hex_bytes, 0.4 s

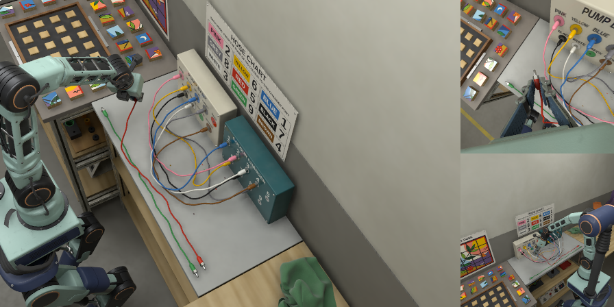R -234 1355 1130, 8 91 42, 98 1 -19, 14. Base. Camera 1543, 5 83 56, 100 -6 0

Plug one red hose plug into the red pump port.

71BD0F79A660808B7EF17800800800
